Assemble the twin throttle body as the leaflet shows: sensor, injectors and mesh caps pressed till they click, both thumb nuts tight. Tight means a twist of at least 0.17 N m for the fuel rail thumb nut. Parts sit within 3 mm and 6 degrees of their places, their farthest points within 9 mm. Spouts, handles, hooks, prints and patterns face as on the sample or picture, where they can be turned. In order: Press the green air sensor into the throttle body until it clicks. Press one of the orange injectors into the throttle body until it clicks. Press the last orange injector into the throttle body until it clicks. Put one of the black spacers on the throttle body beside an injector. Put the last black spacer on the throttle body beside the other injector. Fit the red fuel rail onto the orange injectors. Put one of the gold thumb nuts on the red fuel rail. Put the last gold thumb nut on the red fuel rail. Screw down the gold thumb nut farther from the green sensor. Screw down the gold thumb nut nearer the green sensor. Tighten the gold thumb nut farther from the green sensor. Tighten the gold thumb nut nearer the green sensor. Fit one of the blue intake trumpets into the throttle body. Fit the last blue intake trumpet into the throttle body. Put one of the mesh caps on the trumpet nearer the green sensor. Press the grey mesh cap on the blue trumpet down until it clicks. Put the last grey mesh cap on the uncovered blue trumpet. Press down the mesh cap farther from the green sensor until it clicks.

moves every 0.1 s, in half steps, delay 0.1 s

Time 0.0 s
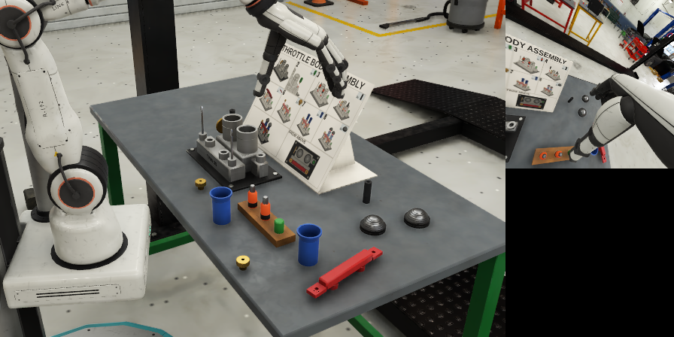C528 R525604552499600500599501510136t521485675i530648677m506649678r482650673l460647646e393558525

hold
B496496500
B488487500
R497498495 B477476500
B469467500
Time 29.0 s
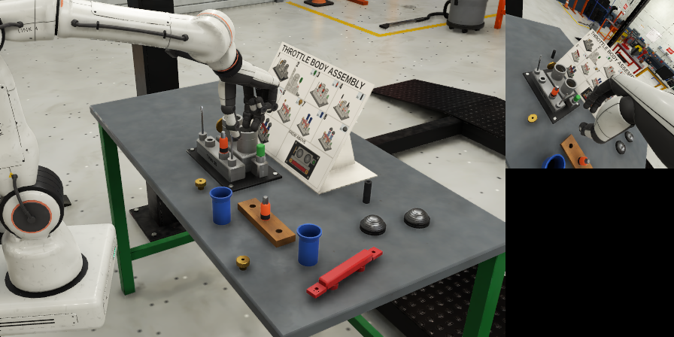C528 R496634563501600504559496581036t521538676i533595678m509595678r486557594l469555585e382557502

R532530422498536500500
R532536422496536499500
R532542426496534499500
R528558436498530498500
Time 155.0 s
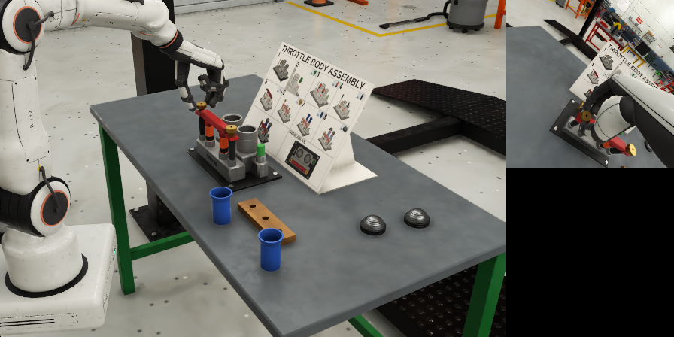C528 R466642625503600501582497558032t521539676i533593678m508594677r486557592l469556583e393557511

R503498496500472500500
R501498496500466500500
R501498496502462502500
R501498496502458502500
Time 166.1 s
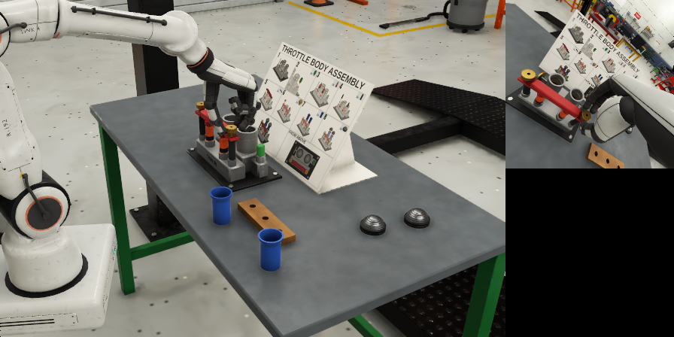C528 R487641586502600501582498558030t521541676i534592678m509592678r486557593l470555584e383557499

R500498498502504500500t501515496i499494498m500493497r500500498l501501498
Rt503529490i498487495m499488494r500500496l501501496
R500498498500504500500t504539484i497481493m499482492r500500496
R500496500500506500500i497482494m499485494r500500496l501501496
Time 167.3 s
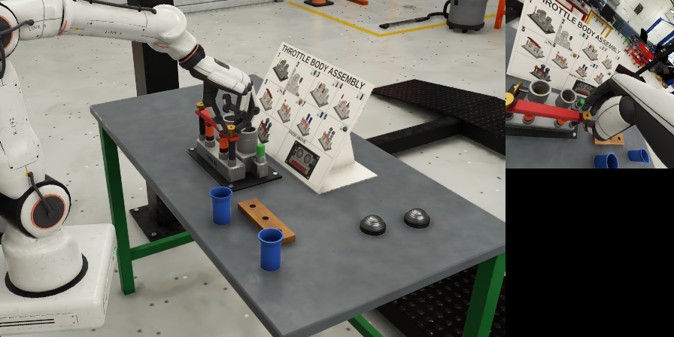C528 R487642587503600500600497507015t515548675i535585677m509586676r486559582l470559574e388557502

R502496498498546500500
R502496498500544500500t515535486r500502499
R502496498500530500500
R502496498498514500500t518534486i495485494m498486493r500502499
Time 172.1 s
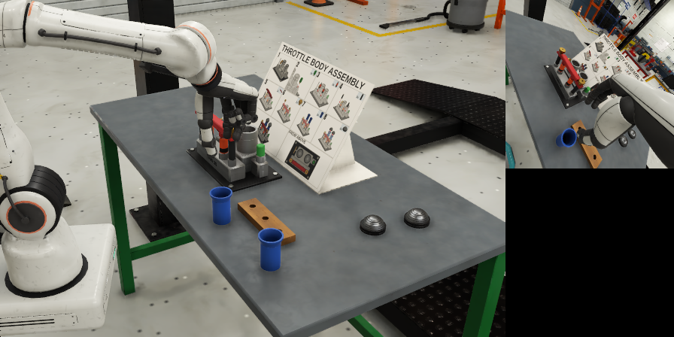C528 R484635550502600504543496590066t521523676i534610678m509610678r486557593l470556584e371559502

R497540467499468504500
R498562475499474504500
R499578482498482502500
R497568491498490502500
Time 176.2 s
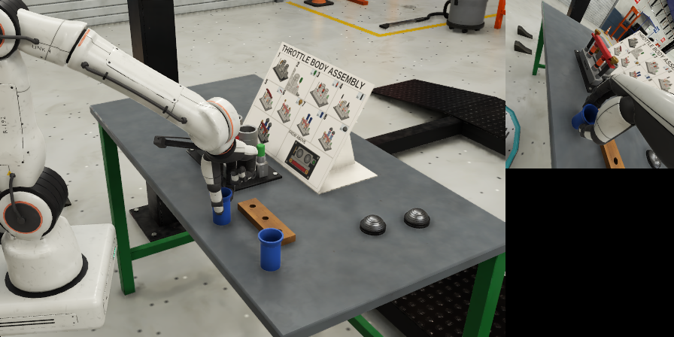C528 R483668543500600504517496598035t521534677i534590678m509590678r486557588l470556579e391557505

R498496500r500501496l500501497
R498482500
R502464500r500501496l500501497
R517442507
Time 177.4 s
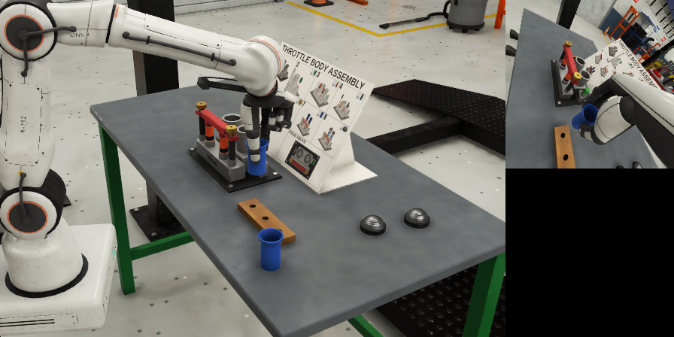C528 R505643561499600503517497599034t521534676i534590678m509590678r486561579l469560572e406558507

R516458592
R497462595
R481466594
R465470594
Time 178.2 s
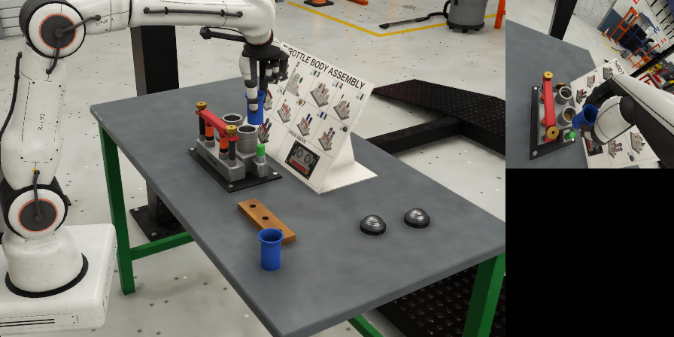C528 R500631603500600502517498599034t521535676i534590678m509590678r486561579l469560572e410559516

R488530510
R496520499
R498506498t502512498m500496499
Rt502510498i499493498m500497499
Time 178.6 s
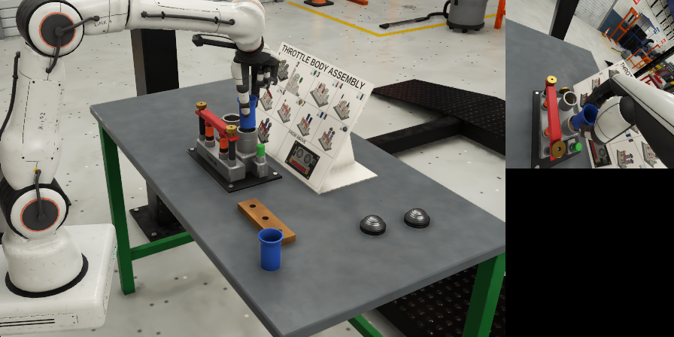C528 R498636607500600503517497599034t521535676i534590678m509590678r486561579l469560572e410559517

hold
R498498498502500500500
R499502496502500502500
R499506494501500504500
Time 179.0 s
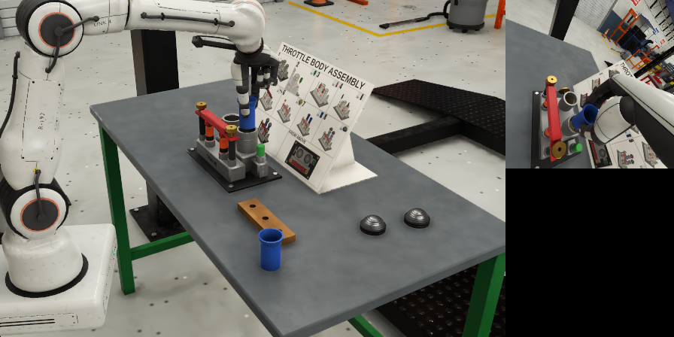C528 R498636607500600504517496599034t521534676i534590678m509590678r486561579l469560572e410559516

R499508496
R498508498
R496508497
R498508498
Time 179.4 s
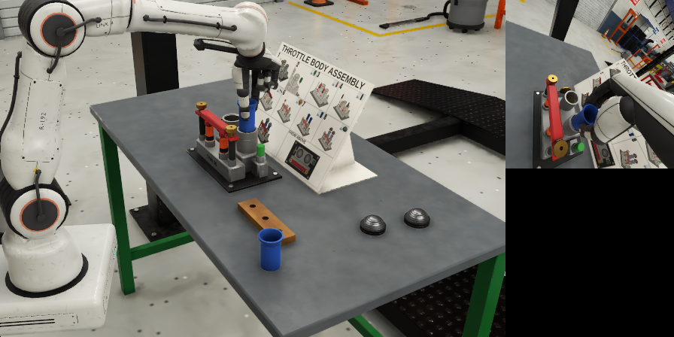C528 R497639606498600504517496598034t521534676i534590678m509590678r486561579l469560572e411560517

R498508498
R498510498
R498510498
R498510498
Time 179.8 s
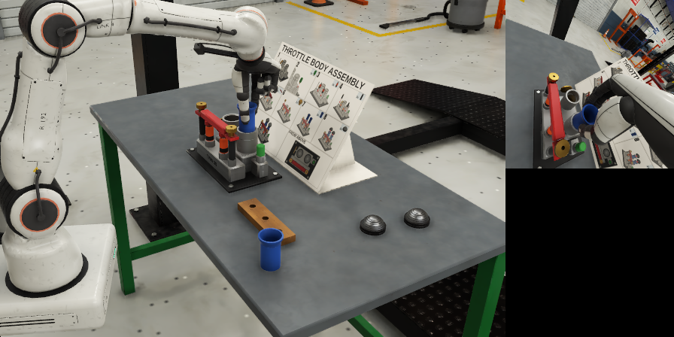C528 R497641606498600504517496598034t521534676i534590678m509590678r486561579l469560572e411560517

R498508498
R498506498
R498504498
hold
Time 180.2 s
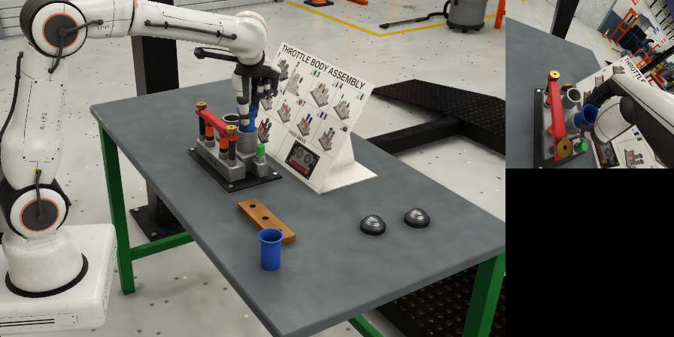C528 R497643606498600504517496598034t521534676i534590678m509590678r486561579l469560572e411560517

hold
Rt501505499i499496499m500499499
Rt500500501i500499500m500499500
Rt500499500i500501500m500501500
Rt500499500i500502500m500502500
Rt500498499i500502500m500503500
Rt500497500i500503500m500503500
Rt500493500i500512500m500511500r500498505l501498504
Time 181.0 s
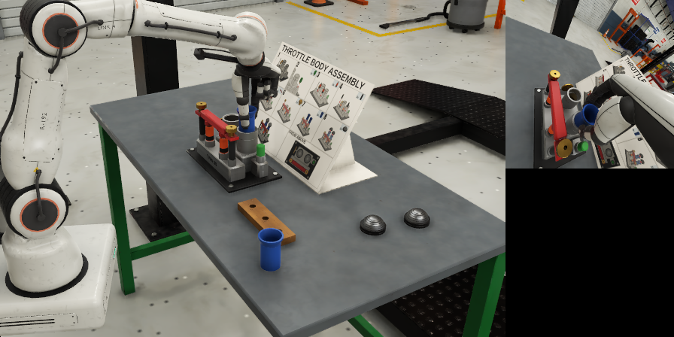C528 R497644606498600504517496598040t521532676i534593679m509593678r486561579l469560572e411560517

Rt501491500i500514499m500513500l500499505
Rt501495500m500511500r500497510l501497508
Rt501500500l500499504
Rt500502500r500500505
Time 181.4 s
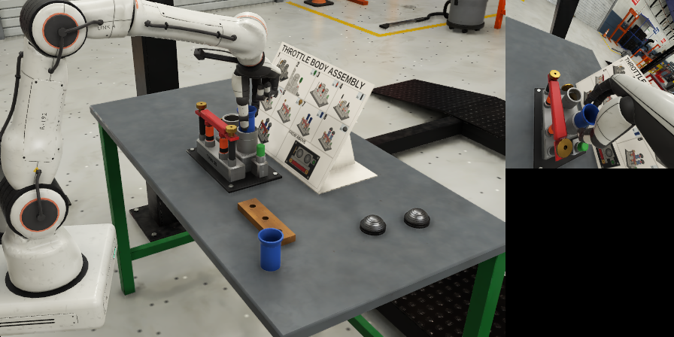C528 R497644606498600504517496598060t521524676i534606678m509605678r486559585l469558577e411560517

Rr500500503l500500502
Rr500500503
Rl501500502
Rr500499502l501500502
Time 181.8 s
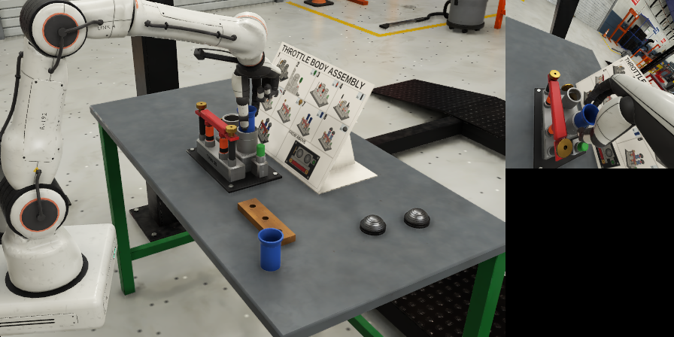C528 R497644606498600504517496598060t522526676i534607678m509606678r486558593l469557581e411560517

hold
Rr500500501l500499502
R498488498t500497500i499503500m500504500
R498472498
R499446496l501499501
R499422494
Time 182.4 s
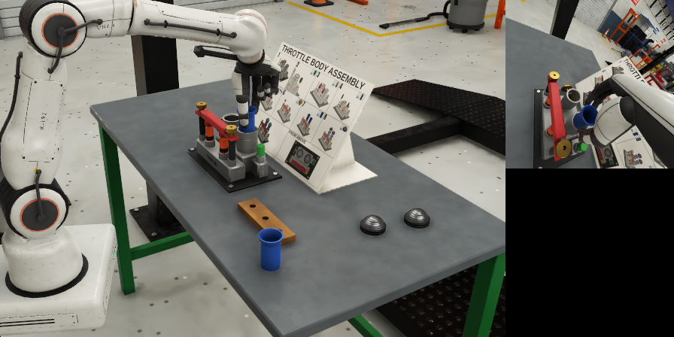C528 R497641606498600504517496598064t521524676i533609678m509610678r486557594l469556584e411560517

R500420472
R506444434
R511472407500502500500
R510492394
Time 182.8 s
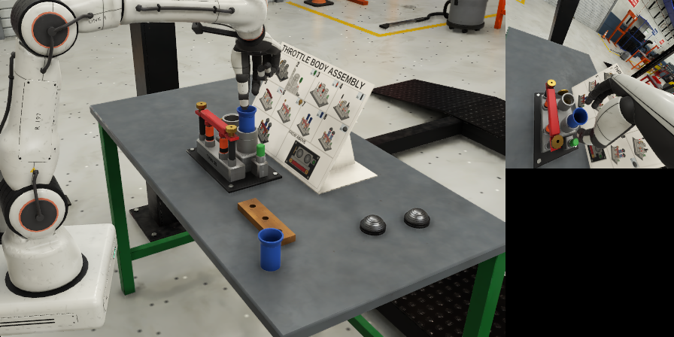C528 R499626597499600505517496598066t521523676i533610678m509610678r486557594l470555585e406558512

R511506392500502500500
R511512392498502502500
R511514392496502501500
R511516392
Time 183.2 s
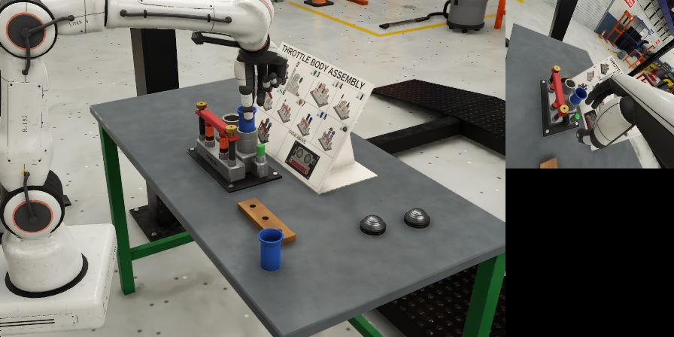C528 R501626577500600506519494598066t521523676i533610678m509610678r486557594l470555585e402557508

R511518392498502502500
R510518394498504502500
R512518395
R512520395496502499500
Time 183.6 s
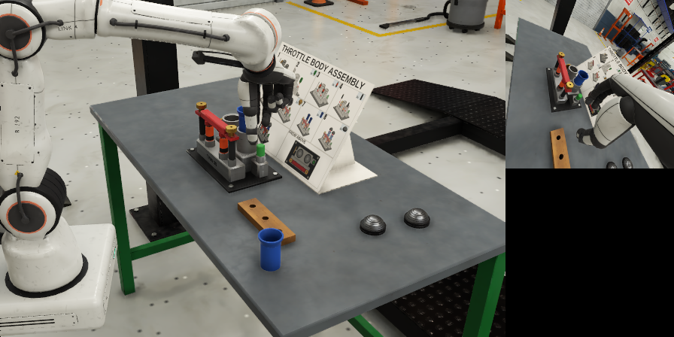C528 R504630554500600506521494598066t521523676i533610678m509610678r486557594l470555585e400557506

R510524394
R510524394498502502500
R510526394498504502500
R512528395
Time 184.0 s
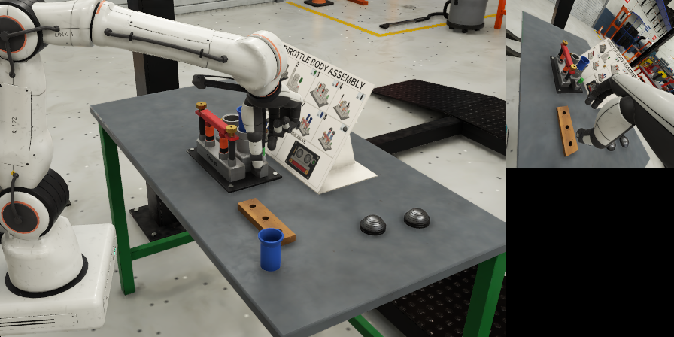C528 R506634532501600506522494597066t521523676i533610678m509610678r486557594l470555585e402557504

R510532398
R510540398496502499500
R510552412
R506564434
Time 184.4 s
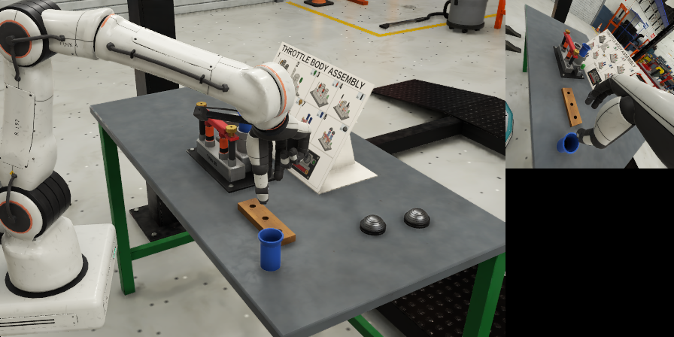C528 R509641509501600505524495597066t521523676i533610678m509610678r486557594l470555585e408558500

R505566458498502502500
R501550482
R499530496
hold
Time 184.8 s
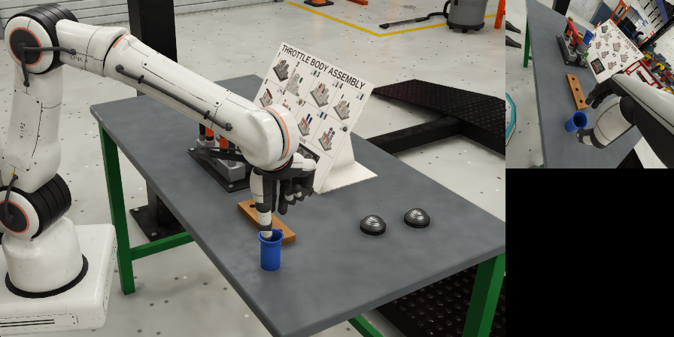C528 R510654499500600505525495597066t521523676i533610678m509610678r486557594l470555585e414560496

R498502502
hold
hold
hold
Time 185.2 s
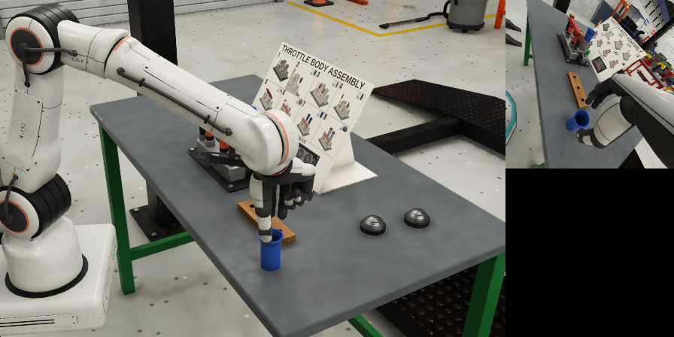C528 R510655500501600504525496597066t521523676i533610678m509610678r486557594l470555585e414560496

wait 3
R497508504
R495520505498500500500
R497530506
R500532502
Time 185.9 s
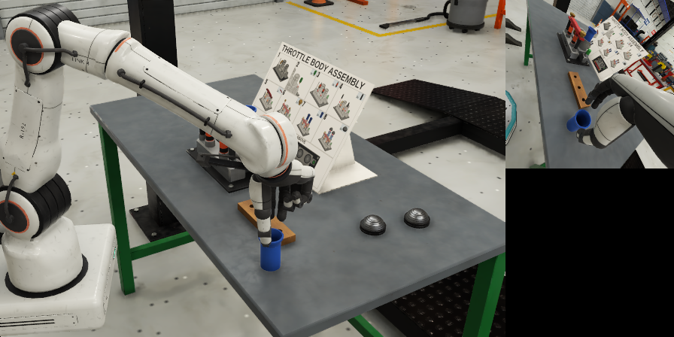C528 R510658500500600504525496597066t521523676i533610678m509610678r486557594l470555585e414560496

R498536500
R498534500
R498526498
R498516498
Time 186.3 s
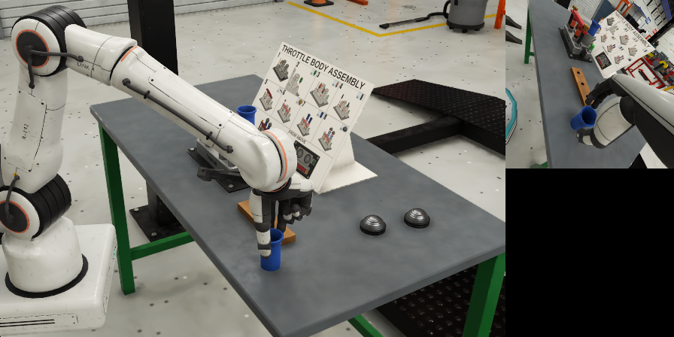C528 R510665501500600503525497597066t521523676i533610678m509610678r486557594l470555585e417561496

R498506500
hold
hold
Rt500503500i500498500m500498500
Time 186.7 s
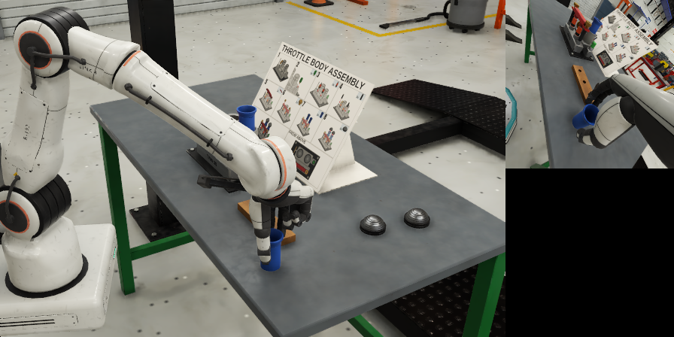C528 R510668500501600503525497597066t521523676i533610678m509610678r486557594l470555585e417561495

Rt500506500i500496500m500495500
hold
Rt500504500i500496500m500495500
Rt500503500i500496500m500495500
Rt500503500m500495500
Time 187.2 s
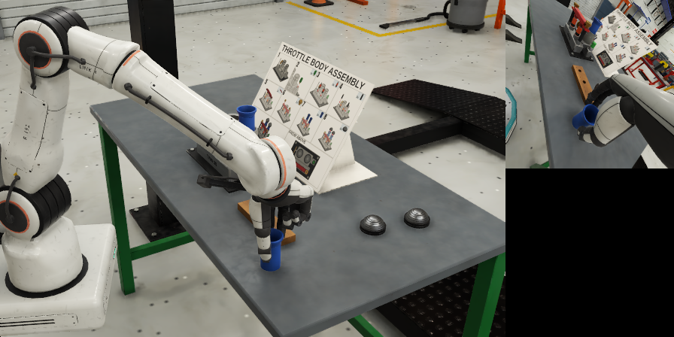C528 R510668500501600503525497597056t522529676i533606678m509605678r486557594l470555585e417561495

Rt500503500i500496500m500495500
Rt500504500i500497500m500495500
Ri500496500m500496500
Rt500504500i500497500m500495500
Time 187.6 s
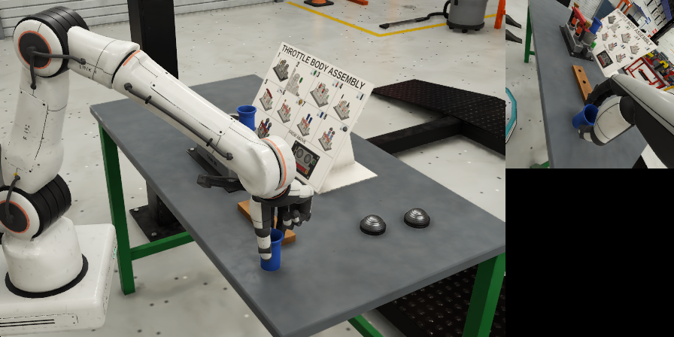C528 R510668500501600503525497597046t522532677i533601678m509599678r486557594l470555585e417561495

Rt500504500i500497500m500496500
Rt500504500i500497500m500496500
Rt499500500i500497500m500495500
Ri500497500m501500500
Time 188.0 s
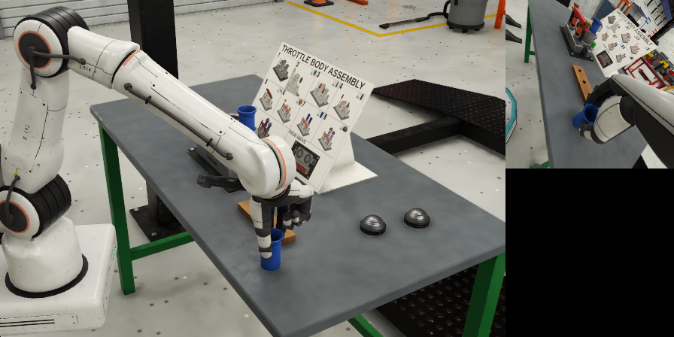C528 R510668500501600503525497597038t522536677i533596678m509594678r486557594l470555585e417561495

Ri500497501m500501500
Ri500497501
Ri500496500
Rt500502500i500498500m500499500
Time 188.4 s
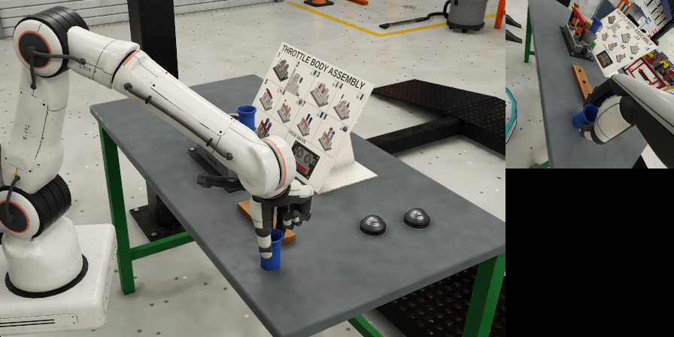C528 R510668500501600503525497597038t521535677i533593679m509594678r486557594l470555585e417561495

Rt501506499i500497499m500497499r500500499l500500499
Rt501509499i500496499m500496499r500500496l501500496
Rt501507499i500497499m500497499
Rt501507499i499496499r500500496l501501496
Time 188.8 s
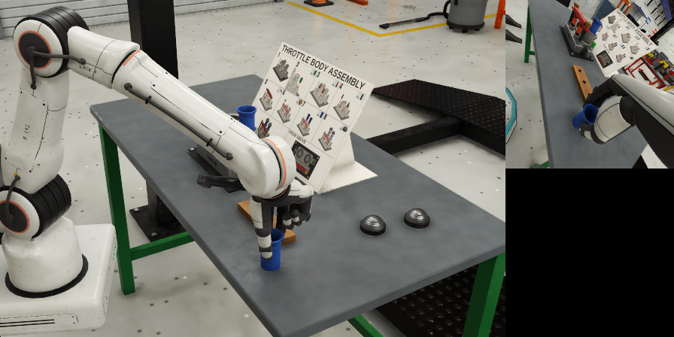C528 R510668500501600503525497597035t521536677i534592678m509593678r486557591l470555581e417561495

Rt501508498m500497498r500500496l501501496
Rt501509498i499495499m500496499r500500496
Rr500501496l500501497
R500496500r500501496l500501497
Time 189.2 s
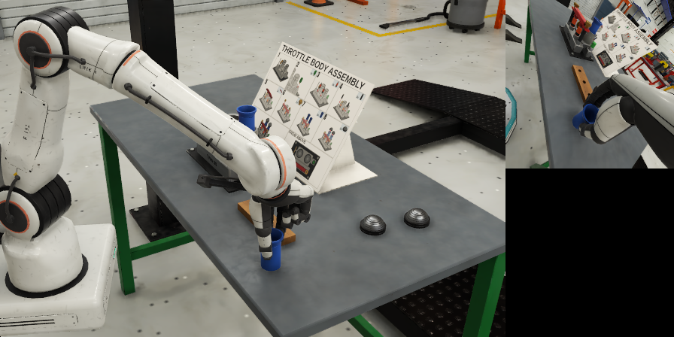C528 R510668500501600503525497597035t521537677i533593678m509593678r486557587l471556578e417561495

R500480500r499501496l500501497
R498460502
R495432507r499501497l500501498
R493412519
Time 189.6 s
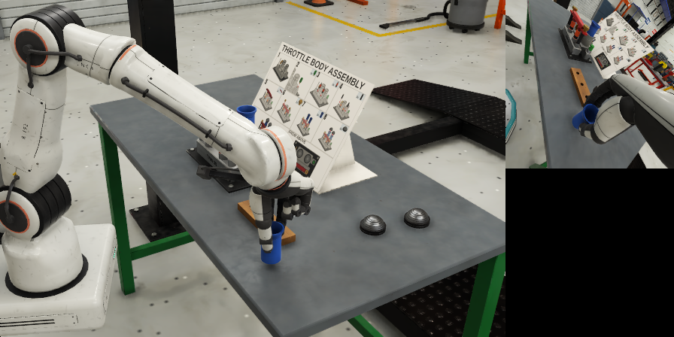C528 R510660501501600503525497597035t521537677i533592678m509593678r486558582l470558574e414560497

R491408545t501510498i499494498m500495498r500502498l500501498
R485420569t501511498i499493498r500502498l500501499
R483434584t501512497
R482444592r500502499
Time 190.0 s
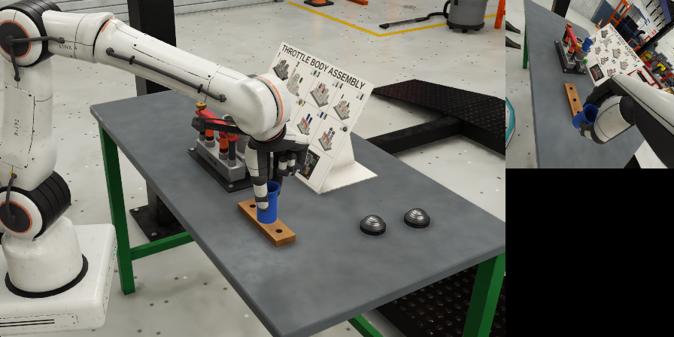C528 R507642515501600503525497597034t521537677i533592678m509593678r486560580l469559572e404558502

R481450596
R481454596
R481458596
R480460600
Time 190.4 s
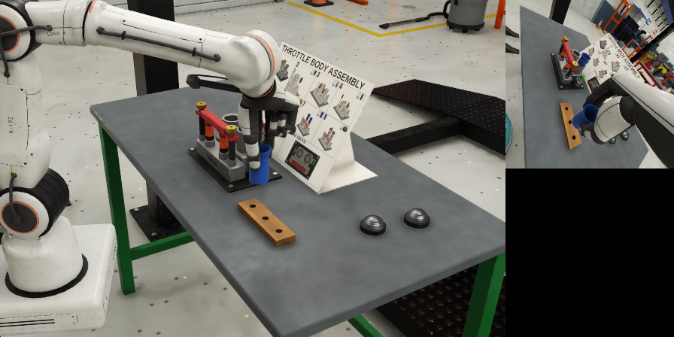C528 R504633534500600502525498597034t521537676i533592678m509593678r486561580l469559572e398557504

R480462600
R480464602
R480466600
R480466600504500499500
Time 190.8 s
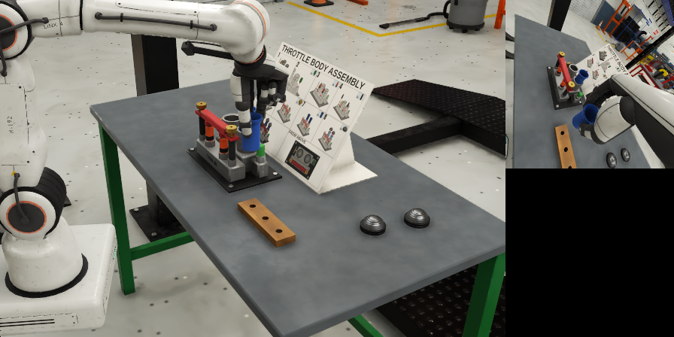C528 R499625556500600502525498597034t521537676i533592678m509593678r486561580l469559572e394557505

R480468604
R480470602
R480472602
R480472602
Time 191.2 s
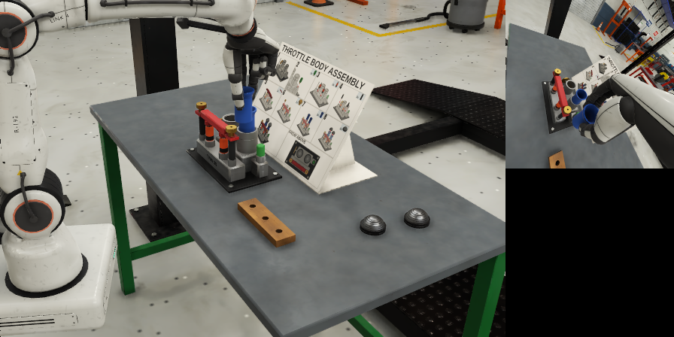C528 R494617582500600502525498597034t521537676i533592678m509593678r486561580l469559572e396557507

R479476606
R482482604
R482492604
R482502604
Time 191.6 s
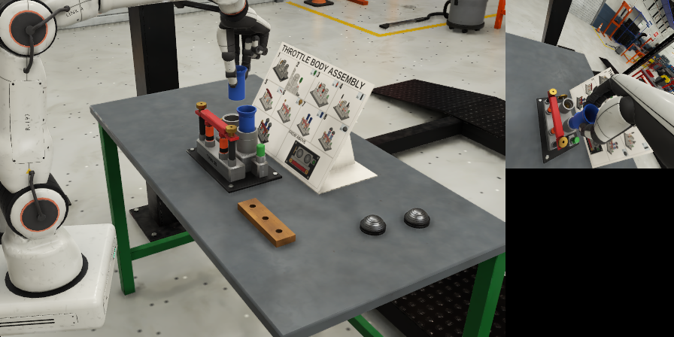C528 R490613603500600502525498597034t521537676i533592678m509593678r486561580l469559572e400557511

R483528597
R486554579
R492578551
R497588522
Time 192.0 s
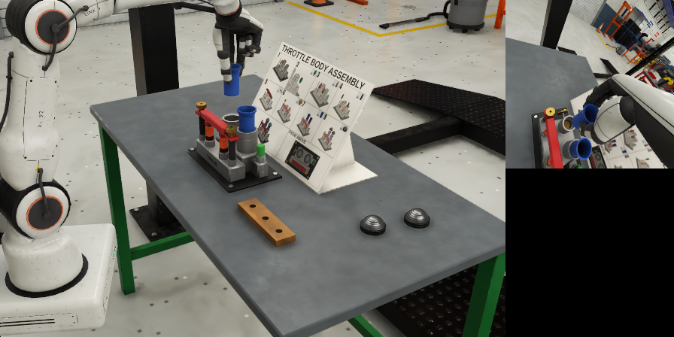C528 R486624624500600502525498597034t521537676i533592678m509593678r486561580l469559572e406559519

R499572504
R500548498
R503524496
R501508496502500500500
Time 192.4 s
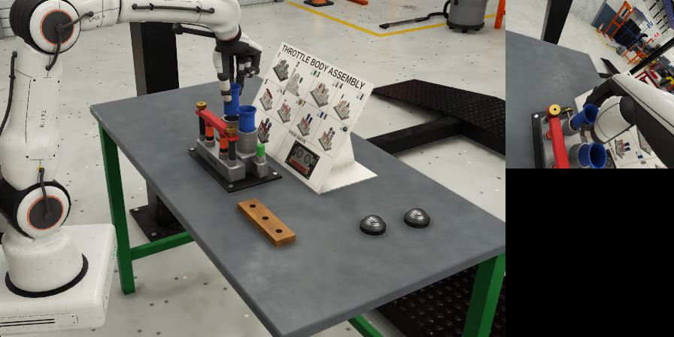C528 R486635625500600503525497597034t521537676i533592678m509593678r486561580l469559572e407559520

hold
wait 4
R501496496
hold
hold
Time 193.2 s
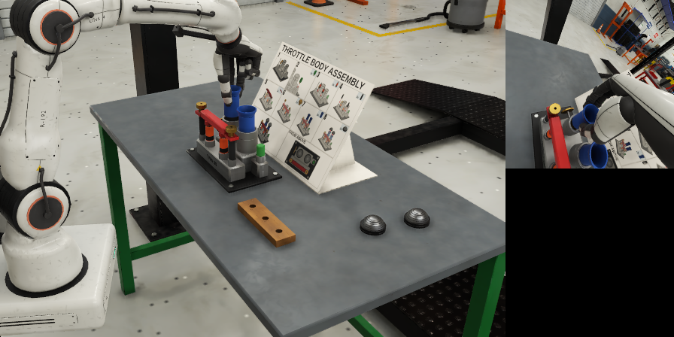C528 R487636624500600504525497597034t521537676i533592678m509593678r486561580l469559572e407559519

hold
R498502498
R498506498
R500508498
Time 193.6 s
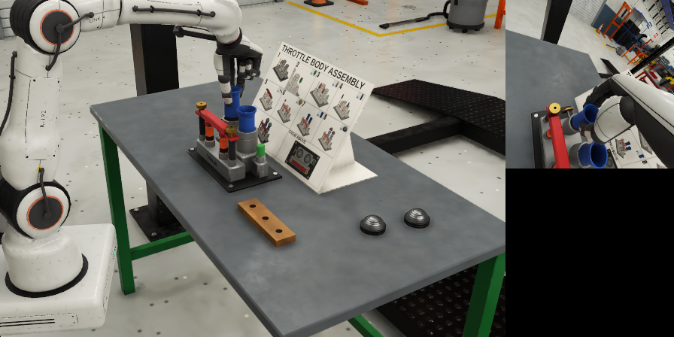C528 R487636624500600504525497597034t521537676i533592678m509593678r486561580l469559572e407559519

R500508498
R498508498
R498510498
R498510498
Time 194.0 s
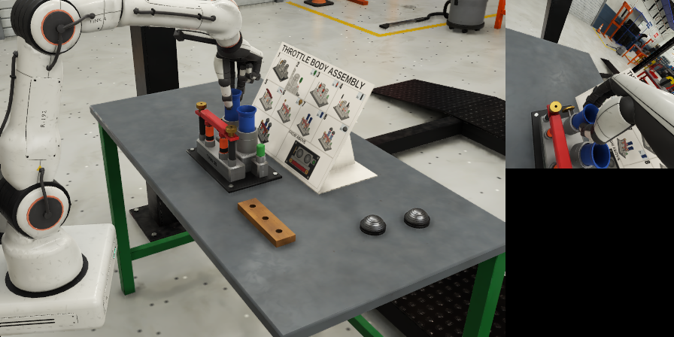C528 R487639624500600504525497597034t521537676i533592678m509593678r486561580l469559572e407559520

R498510498
R498508498
R498508498
R498508498
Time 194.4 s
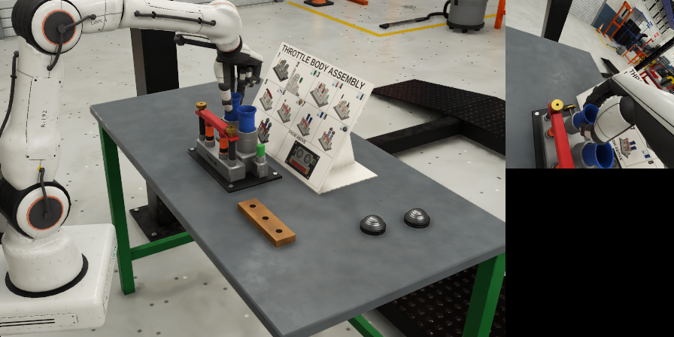C528 R487641624500600503525497597034t521537676i533592678m509593678r486561580l469559572e408560520

R498508498
R500508498
hold
hold
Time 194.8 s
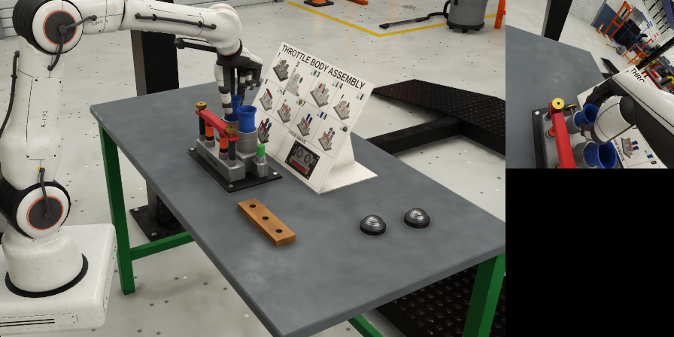C528 R487643624500600504525496597034t521537676i533592678m509593678r486561580l469559572e408560520

Rt501511498i499494498
Rt501505499i500497499m500498499
Rt500499500i500501500m500501500
Rt500499500
Rt500498500i500502500m500502500
R498500498t500498500i500502500m500502500
Rt500496500i500504500m500504500
Rt500491500i500511500m500510500r500497504l501498505
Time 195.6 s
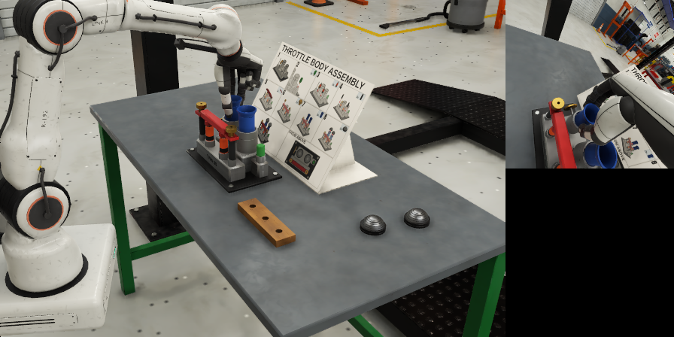C528 R487644624500600503525497597040t521534676i534595678m509596678r486561580l469559572e408560520

Ri500511500m500510500r500496506l500498504
Rt500495500r500497507l501497508
Rt500499500m500503500r500499503l500499505
Rr500501506l500500504
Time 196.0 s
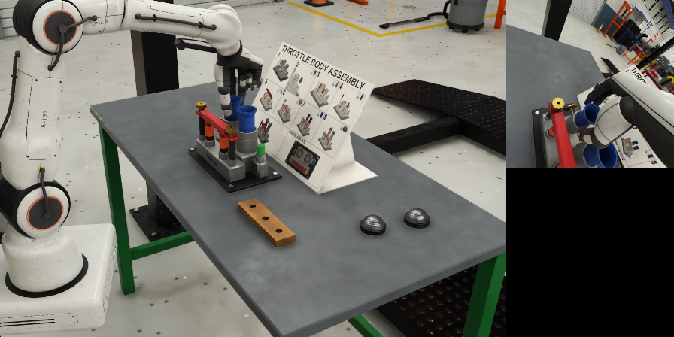C528 R487644624500600504525497597059t521526676i534606678m509606678r486557587l469556579e408560520

Rl501500502
Rr500501505l501500502
Rr500500503l501500502
Rr500499502l500500502
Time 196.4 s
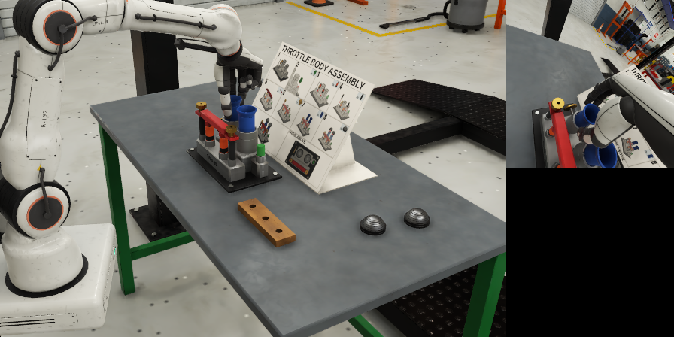C528 R487644624500600504525497597059t521526676i534606678m509607678r486558592l470556583e408560520

hold
Rt500499500i500501500m500501500l500499501
R498486498t500495500i500506500m500506500
R498468498
R499440496i500504500m500504500
